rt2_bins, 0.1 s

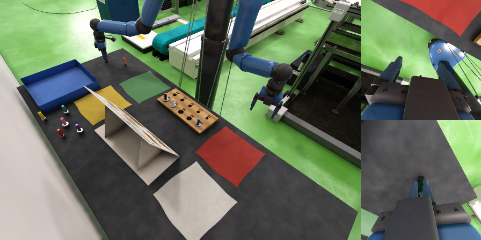R 233 -663 42, 0 0 -100, -71 -71 0, 13. L 250 440 122, 0 0 -100, 0 -100 0, 94. Base. Camera 1034 413 786, -58 -32 -75, -51 86 3

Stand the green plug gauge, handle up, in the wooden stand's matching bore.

0 129 129 134 128 128 128 254 128 128 128 128 128 128 0 128 128 128
